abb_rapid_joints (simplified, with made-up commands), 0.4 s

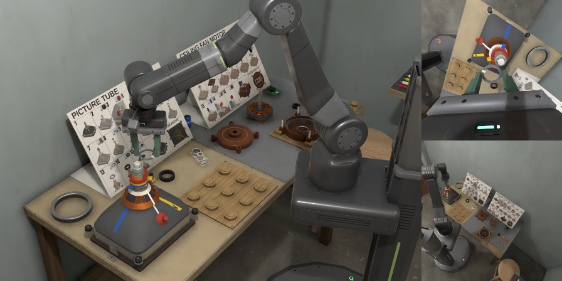R joints -27 37 74 -1 69 -70, 569 181 278, 0 -1 -100, 99 11 0, 47. Torso joints 493. Base. Camera 152 1361 1198, 16 -80 -58, -98 -20 0
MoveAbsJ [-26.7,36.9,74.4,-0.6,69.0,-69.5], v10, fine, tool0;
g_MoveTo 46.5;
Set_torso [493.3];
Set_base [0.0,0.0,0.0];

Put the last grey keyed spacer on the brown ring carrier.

MoveAbsJ [-27.8,40.3,68.5,-0.1,71.4,-69.0], v100, fine, tool0;
g_MoveTo 38.0;
Set_base [0.1,0.0,0.0];
